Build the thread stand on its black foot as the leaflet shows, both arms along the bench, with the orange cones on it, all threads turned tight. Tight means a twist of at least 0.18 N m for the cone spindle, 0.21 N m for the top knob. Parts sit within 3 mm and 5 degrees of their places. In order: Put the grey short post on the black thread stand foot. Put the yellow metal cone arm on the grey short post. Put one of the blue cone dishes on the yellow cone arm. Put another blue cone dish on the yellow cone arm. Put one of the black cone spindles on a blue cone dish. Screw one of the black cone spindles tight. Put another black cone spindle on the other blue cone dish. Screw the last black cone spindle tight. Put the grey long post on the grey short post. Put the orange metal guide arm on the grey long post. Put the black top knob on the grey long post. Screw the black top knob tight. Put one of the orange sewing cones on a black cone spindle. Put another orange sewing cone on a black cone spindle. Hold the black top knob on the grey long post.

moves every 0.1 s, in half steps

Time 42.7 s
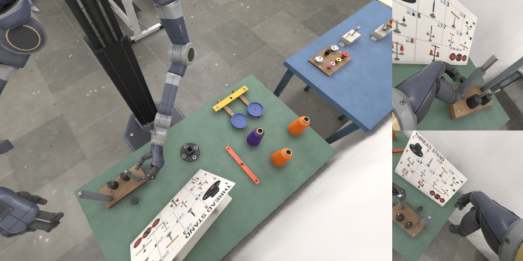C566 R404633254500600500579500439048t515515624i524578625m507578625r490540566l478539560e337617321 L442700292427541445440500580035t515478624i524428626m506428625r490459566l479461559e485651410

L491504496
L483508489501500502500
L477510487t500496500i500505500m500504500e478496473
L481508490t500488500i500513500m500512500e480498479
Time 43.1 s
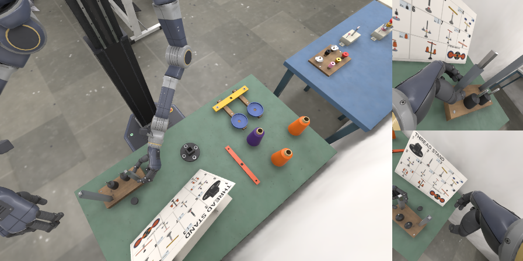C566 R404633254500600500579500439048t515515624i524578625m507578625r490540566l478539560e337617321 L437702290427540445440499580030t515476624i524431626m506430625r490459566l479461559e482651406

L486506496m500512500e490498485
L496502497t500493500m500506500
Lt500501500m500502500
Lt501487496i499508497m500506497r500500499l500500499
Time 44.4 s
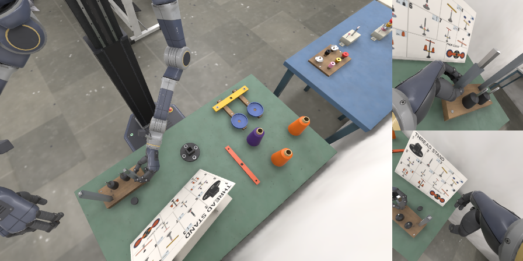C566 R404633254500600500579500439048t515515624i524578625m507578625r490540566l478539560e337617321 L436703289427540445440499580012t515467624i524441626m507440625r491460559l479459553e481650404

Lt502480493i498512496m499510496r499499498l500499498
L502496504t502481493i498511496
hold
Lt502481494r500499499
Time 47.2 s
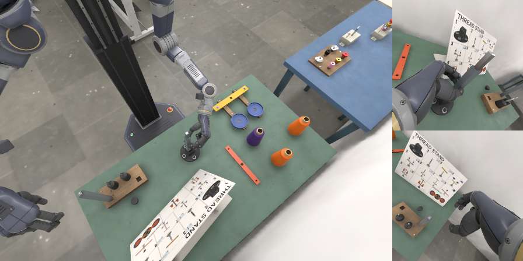C566 R404633254500600500579500439048t515515624i524578625m507578625r490540566l478539560e337617321 L492689321427540445439496579012t514468624i523441625m506440625r490458556l478458551e465653429

L507504508
L502500504
hold
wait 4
L499500503
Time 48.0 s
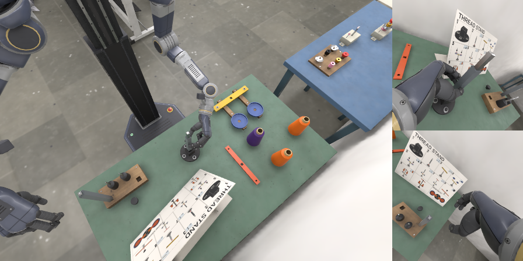C566 R404633254500600500579500439048t515515624i524578625m507578625r490540566l478539560e337617321 L493690322427540445439496579012t514468624i523441625m506440625r490458556l478458551e466653428

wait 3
L501498502
L501498502499500498500
L501498502
L501498502500500496500
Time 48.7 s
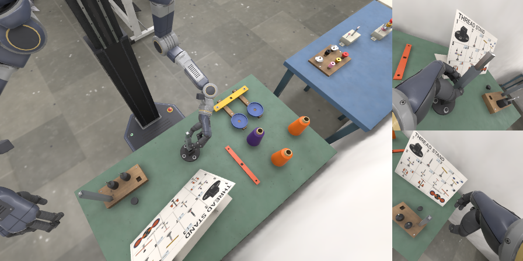C566 R404633254500600500579500439048t515515624i524578625m507578625r490540566l478539560e337617321 L493690322427541445439497579012t514468624i523441625m506440625r490458556l478458551e466653428

hold
L501500502
L501504502
L501508502
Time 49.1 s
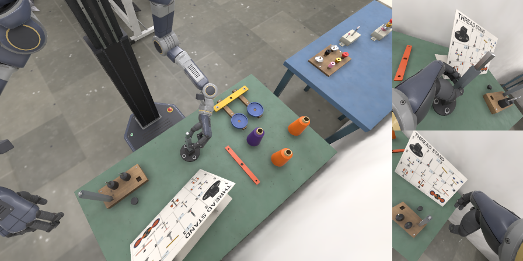C566 R404633254500600500579500439048t515515624i524578625m507578625r490540566l478539560e337617321 L493691322428542445439498579012t514468624i523441625m506440625r490458556l478458551e466653428

L499508503
L499508503
hold
hold
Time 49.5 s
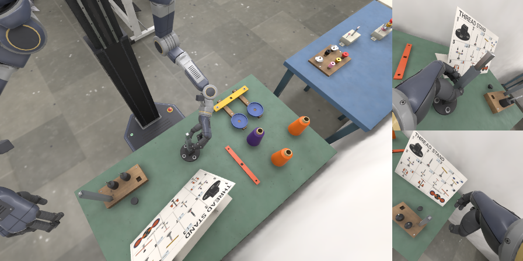C566 R404633254500600500579500439048t515515624i524578625m507578625r490540566l478539560e337617321 L493692322428542445439498579012t514468624i523441625m506440625r490458556l478458551e466653428

hold
L502502504
L502508504
L502514504
L499522503
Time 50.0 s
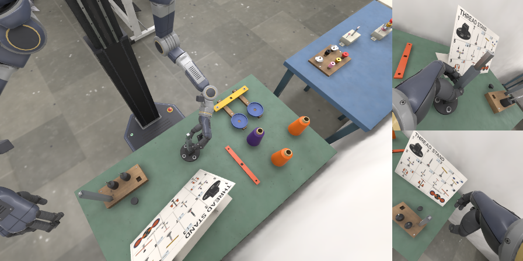C566 R404633254500600500579500439048t515515624i524578625m507578625r490540566l478539560e337617321 L493694322428542445439498579012t514468624i523441625m506440625r490458556l478458551e467653428

L499524503
L500524504
L502516504t504480493m500509496r500499500
L501510502
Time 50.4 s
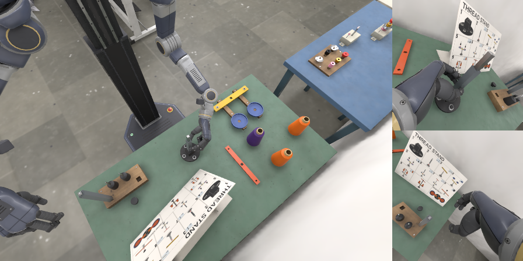C566 R404633254500600500579500439048t515515624i524578625m507578625r490540566l478539560e337617321 L493699322428542445439498579012t515468624i523441625m506440625r490458556l478458551e469654427

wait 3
Lt502489497i499505498m500505498
Lt501500500i500501500m500501500
Lt500502500i500499500m500498500
Lt500502500i500497500m500497500
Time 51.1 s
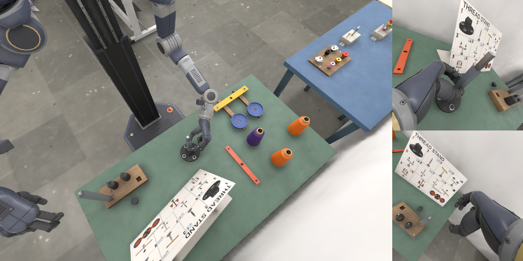C566 R404633254500600500579500439048t515515624i524578625m507578625r490540566l478539560e337617321 L493700322428542445439498579015t515470625i524440626m506439626r490457556l478458551e469654427

Lt500503500i500496500m500496500
Lt500507500i500491500m500492500r500501502l500501501
Lt500508500i500490500m500491500r500502504l501503503
Lr500501503l500502505
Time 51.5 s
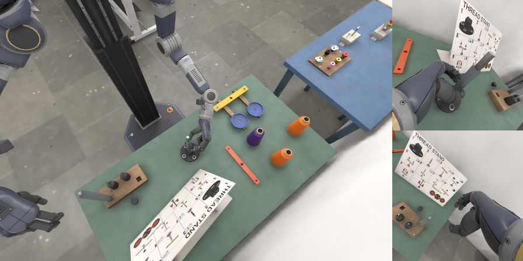C566 R404633254500600500579500439048t515515624i524578625m507578625r490540566l478539560e337617321 L493700322428542445439498579027t515475625i524433626m506433625r490458557l478459552e469654427

Lt500502500r500501506
Ll500500503
Lr500501505
Lr500500502l501500502
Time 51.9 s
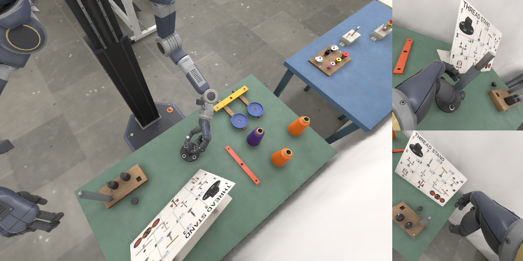C566 R404633254500600500579500439048t515515624i524578625m507578625r490540566l478539560e337617321 L493700322428542445439498579036t515479625i524428626m506428626r490460565l478461557e469654427

Lr500500502
Ll500500502
hold
Ll500500501
L508494510
L520488519
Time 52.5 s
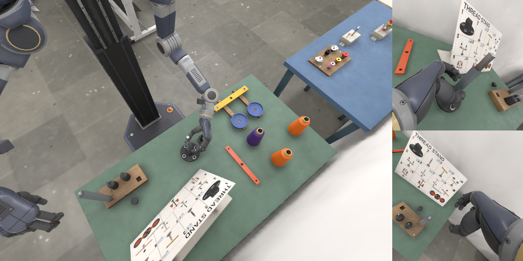C566 R404633254500600500579500439048t515515624i524578625m507578625r490540566l478539560e337617321 L495699323428542445439498579036t515479625i524428626m506428626r490460566l478461559e469654427

L532484528501502497500t500507500i500493500m500493500
L538482536503502496500
L541486546507500492500
L540496551512500484500
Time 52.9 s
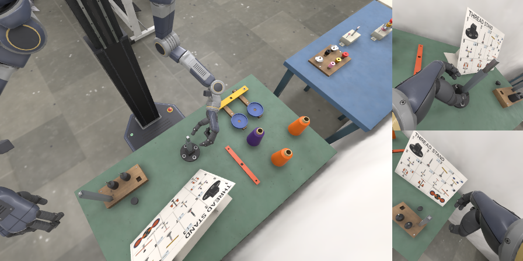C566 R404633254500600500579500439048t515515624i524578625m507578625r490540566l478539560e337617321 L503697331430548447439498579049t515485625i524421626m506421626r490460566l478461559e467653427

L540502560515500478500
L543504570520502473500
L548506574523502471500
L549508576522502470500
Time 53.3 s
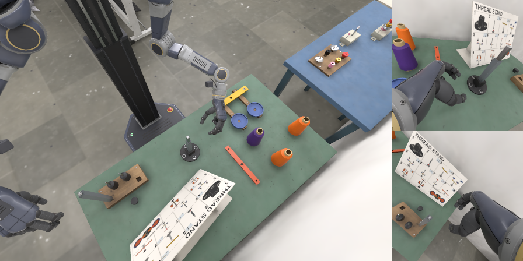C566 R404633254500600500579500439048t515515624i524578625m507578625r490540566l478539560e337617321 L512698345440566455439498579049t515485625i524421626m506421626r490460566l478461559e462653427

L550506578522502470500
L549506576523502471500
L549508576521502472500
L546508575520502471500
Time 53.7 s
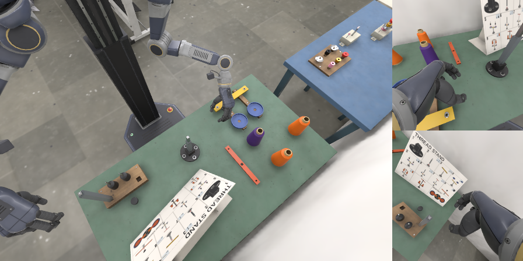C566 R404633254500600500579500439048t515515624i524578625m507578625r490540566l478539560e338617321 L525701364460586470439499579049t515485625i524421626m506421626r490460566l478461559e460653426

L546508575522502470500
L549510576522500470500
L548510574522500470500
L546510575523502471500
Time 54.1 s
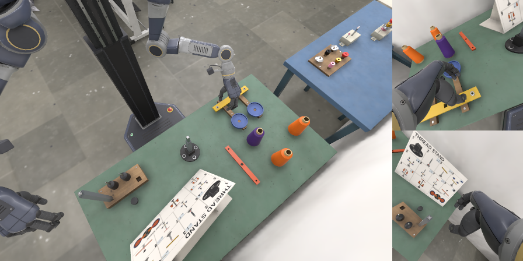C566 R404633254500600500579500439048t515515624i524578625m507578625r490540566l478539560e338617321 L536704381481597486439500579049t515485625i524421626m506421626r490460566l478461559e458652425

L543510570521502472500
L539508563519500476500
L529506548514500481500
L517504532508500486500
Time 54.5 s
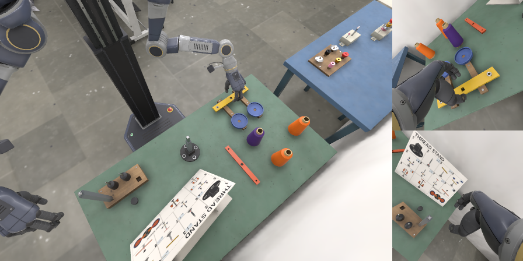C566 R404633254500600500579500439048t515515624i524578625m507578625r490540566l478539560e338617321 L545706394498600499440500580049t515485625i524421626m506421626r490460566l478461559e457652425

L511502519505500493500
hold
hold
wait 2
L498504501
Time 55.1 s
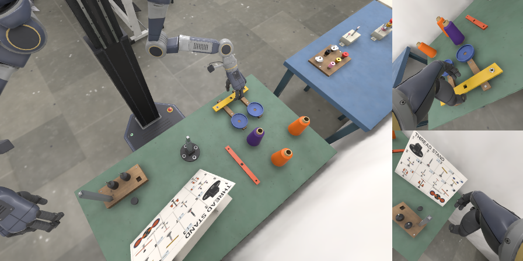C566 R404633254500600500579500439048t515515624i524578625m507578625r490540566l478539560e338617321 L546706395500600500440500580049t515485625i524421626m506421626r490460566l478461559e457652424

L498510501
L498520501
L499526503
L499528503
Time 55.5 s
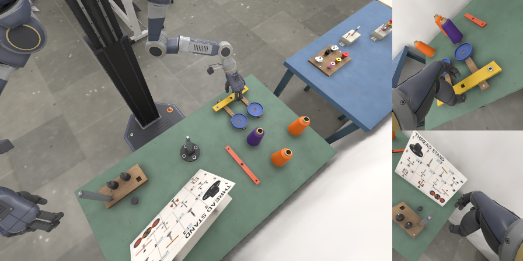C566 R404633254500600500579500439048t515515624i524578625m507578625r490540566l478539560e338617321 L545710395500600500440500580049t515485625i524421626m506421626r490460566l478461559e457652424

L498528501t500494500i500504500m500505500
L500520500t500486500i500512500m500512500
L500512500i500513500m500513500
Lt501495499i500503499m500503499
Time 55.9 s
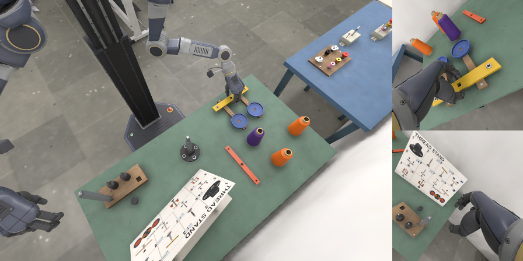C566 R404633254500600500579500439048t515515624i524578625m507578625r490540566l478539560e338617321 L545715395500600500440500580029t515475625i524430626m506430626r490460566l478461559e457652425

L499502503t502484496i499506498m500507497r500500498l500500498
Lt503471489i498513496m499513494r500500497l501500497
L499500503500498500500t504464485i498518495m499517493
Lm499517493r500500497l501499497
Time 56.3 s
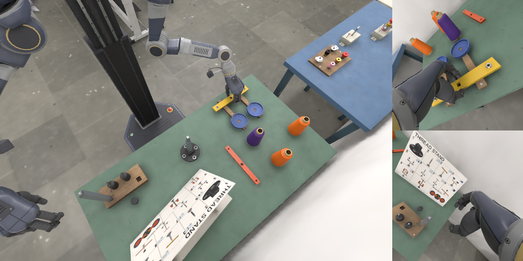C566 R404633254500600500579500439048t515515624i524578625m507578625r490540566l478539560e338617321 L545715395500600500439500580026t515472624i523431625m506431625r490460564l479461557e457652425

Lt504465485i498520494m499519492r500500497
Lt504466486i498519495m499519493r500500497l500500498
Lt504469487i498517495m499517494r500500497l500500498
Lt503472489i498515496m500515495l500499498
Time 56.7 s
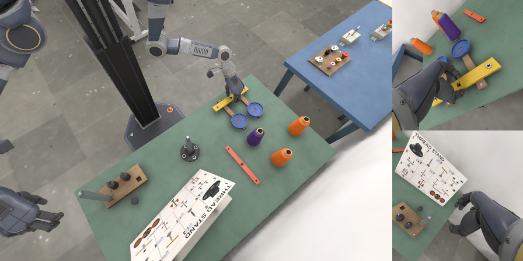C566 R404633254500600500579500439048t515515624i524578625m507578625r490540566l478539560e338617321 L545715395500600500439500579026t515472624i523431625m506431625r490460561l479460554e457652425

Lt503475491i499512496m500512495r500499497l500499498
L499498503t502480493i499510497m500511496l500499498
L499484503t502482494m500510496
L500468500t502482495i499509498m500510497r499499498l500499499
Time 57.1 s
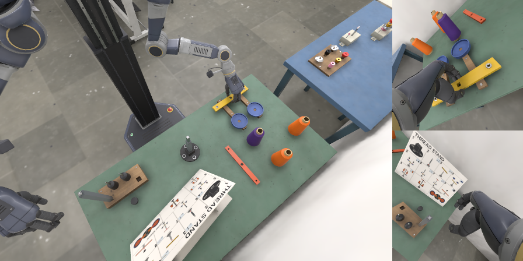C566 R404633254500600500579500439048t515515624i524578625m507578625r490540566l478539560e338617321 L545714395500600500439500579026t515473624i523431625m506431625r491459557l479459551e456652425

L493458492t502479493i499511497m499511496
L486454483t503475492i499513497m499513496r499499499
L476448470t503473491m499513495r500499499e478494498
L467440457t503471489i498514496m499515494
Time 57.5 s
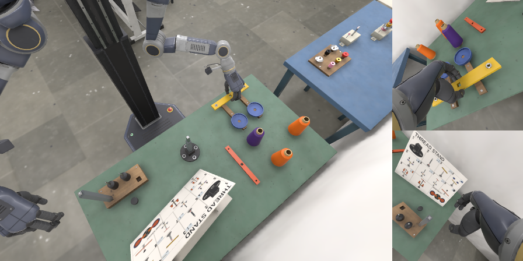C566 R404633254500600500579500439048t515515624i524578625m507578625r490540566l478539560e338617321 L543705392500600500439500579026t515473624i524432625m506431625r490458556l478458551e453651425

L461432446t503472490
L456426440t503473491m500514495r500499500
L456424440m500513495
L457424442t502474491i499513496
